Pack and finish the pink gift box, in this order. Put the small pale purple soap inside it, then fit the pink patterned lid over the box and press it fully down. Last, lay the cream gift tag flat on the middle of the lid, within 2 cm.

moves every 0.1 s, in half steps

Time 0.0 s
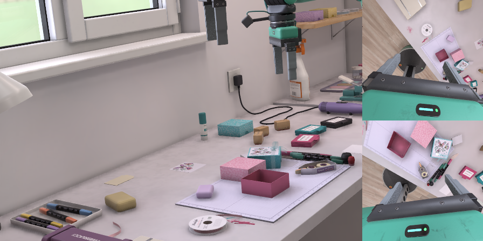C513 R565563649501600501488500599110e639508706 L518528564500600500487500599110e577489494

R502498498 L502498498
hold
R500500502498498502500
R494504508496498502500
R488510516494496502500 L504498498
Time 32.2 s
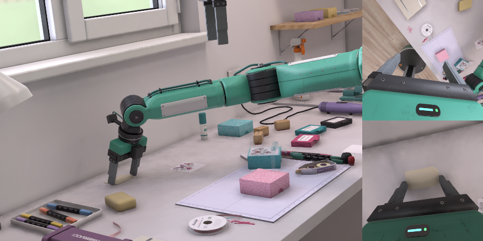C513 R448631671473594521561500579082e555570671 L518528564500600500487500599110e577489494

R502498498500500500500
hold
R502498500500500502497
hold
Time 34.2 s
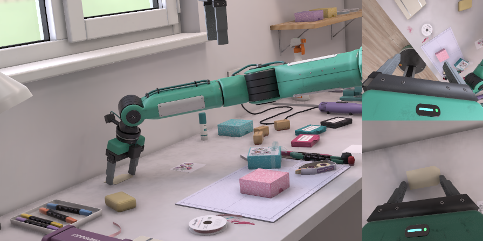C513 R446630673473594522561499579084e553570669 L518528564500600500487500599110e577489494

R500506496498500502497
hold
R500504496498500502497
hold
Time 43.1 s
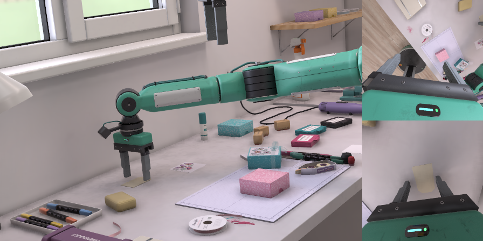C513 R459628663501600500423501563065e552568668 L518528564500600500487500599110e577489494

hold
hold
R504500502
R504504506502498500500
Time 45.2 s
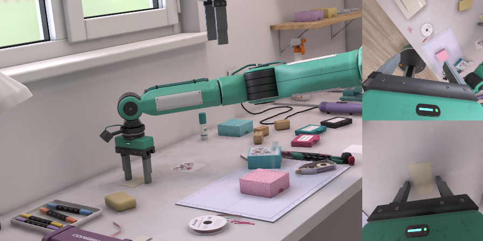C513 R460631665500600500422500563065e553570668 L518528564500600500487500599110e577489494

hold
hold
R502506498500500500497
hold
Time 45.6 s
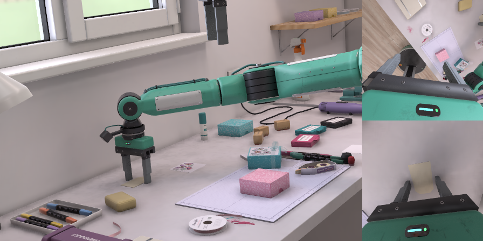C513 R460632665500600500422500563062e553570668 L518528564500600500487500599110e577489494

R502506498500500500497
hold
R502506498500500500497
hold
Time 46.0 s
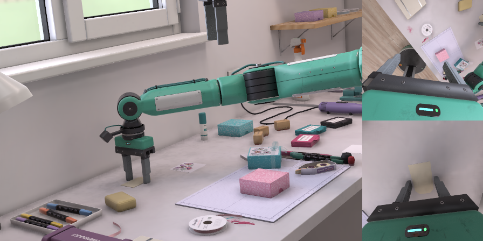C513 R460632665500600501422500563057e553570668 L518528564500600500487500599110e577489494

R502504498500500500497
hold
R502504498500500502497
hold
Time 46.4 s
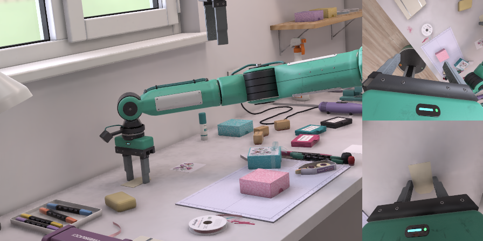C513 R460631665500600501422500563051e553570668 L518528564500600500487500599110e577489494

R502506500500500500497
hold
hold
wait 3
R504484498
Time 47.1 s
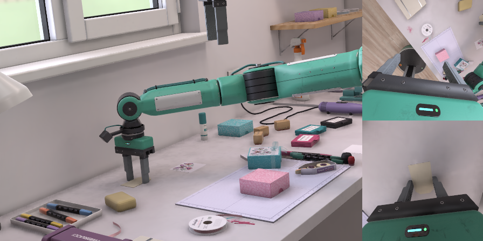C513 R460632665500600501422500563050e553570667 L518528564500600500487500599110e577489494

R506462498
R512438494
R524430488
R546436476
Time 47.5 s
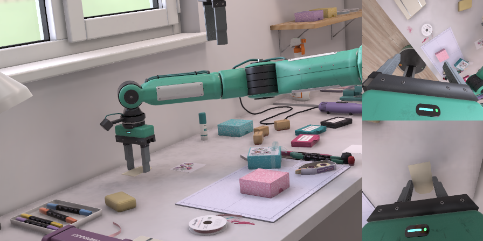C513 R462621664500600501422500563049e555566672 L518528564500600500487500599110e577489494

R564448467
R578466461e543494556
R586478455e547496554
R590486453
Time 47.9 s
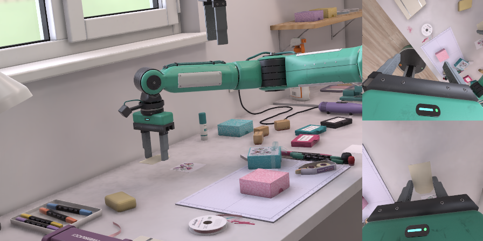C513 R477614656499600501422499563049e566565686 L518528564500600500487500599110e577489494

R590490451
R592490451
R590490451
R590490451
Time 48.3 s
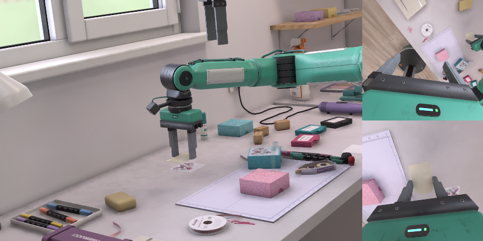C513 R494612647499600501422499563049e575565694 L518528564500600500487500599110e577489494

R590490451
R592492453e530494522
R592492451e526494518
R590490451500502498500e520496514
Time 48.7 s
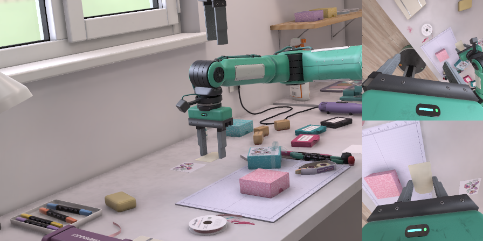C513 R516610636499600501422499563049e582564700 L518528564500600500487500599110e577489494

R590492451e516494512
R590494451e514498510
R588496453
R582510457
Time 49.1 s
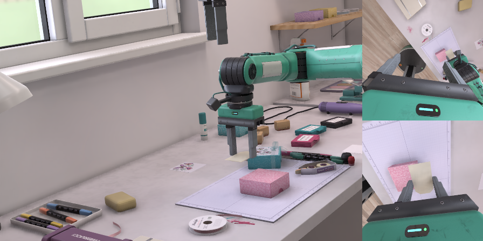C513 R532609627499600501423499564049e586564702 L518528564500600500487500599110e577489494

R570524463
R546534472
R522532486
R508520494
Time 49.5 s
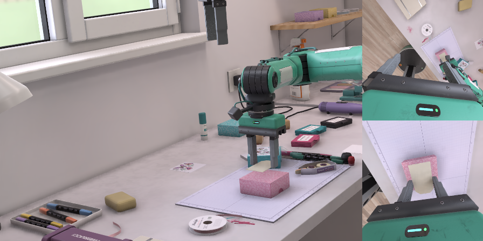C513 R544614621500600501423499564049e586566702 L518528564500600500487500599110e577489494

hold
hold
hold
R500506498
R500514498498500500500
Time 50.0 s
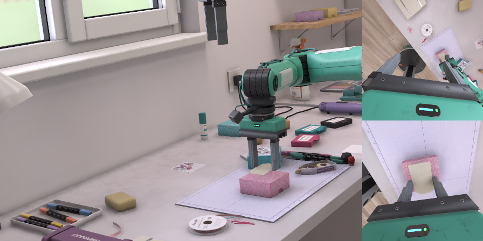C513 R545617620500600501423500564049e586566702 L518528564500600500487500599110e577489494

R500514498
R500512498500500500516
R502506498
hold
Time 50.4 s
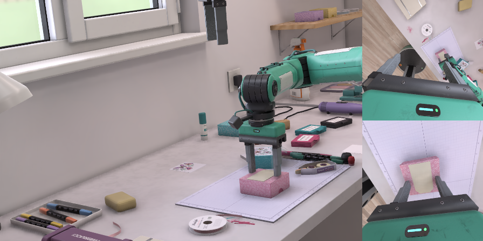C513 R544620620500600500423500563065e587567702 L518528564500600500487500599110e577489494

hold
hold
hold
R502478498
R502456500500500500503
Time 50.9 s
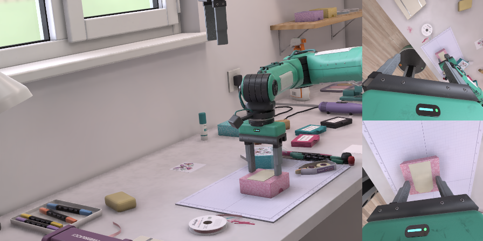C513 R544618620500600500423500563065e587567702 L518528564500600500487500599110e577489494

R504434512
R508422526500500500511
R514422546
R515430564502500500516
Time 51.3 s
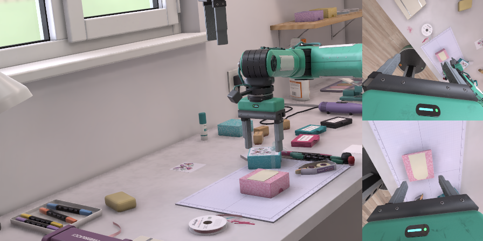C513 R546603626500600500423500564079e591562706 L518528564500600500487500599110e577489494

R517442572
R515456572500500500515
R513470558
R510480538
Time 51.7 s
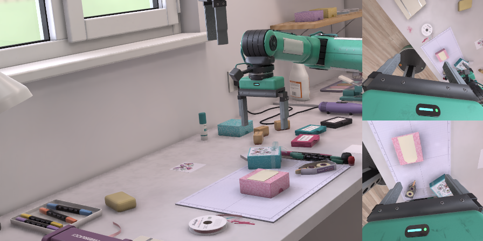C513 R548594640500600500423500564110e605556712 L518528564500600500487500599110e577489494

R506488518502500500500
hold
R502498500
hold
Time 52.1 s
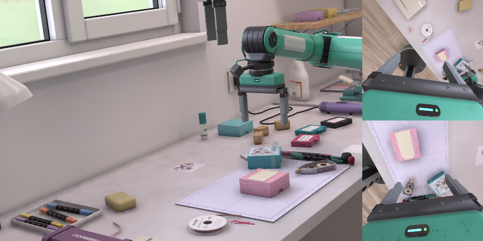C513 R549592644500600500423500563110e608556713 L518528564500600500487500599110e577489494

hold
hold
hold
hold
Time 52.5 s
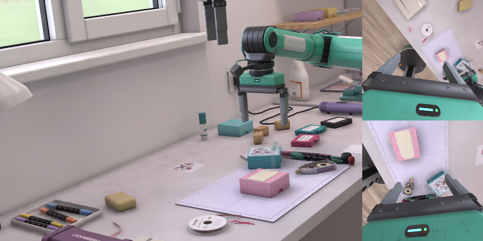C513 R549592644500600500423500564110e608556713 L518528564500600500487500599110e577489494

hold
hold
hold
hold
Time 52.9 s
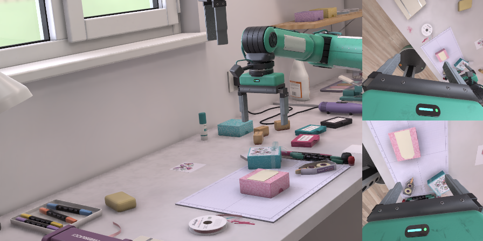C513 R549592644500600500423500564110e608556713 L518528564500600500487500599110e577489494

done
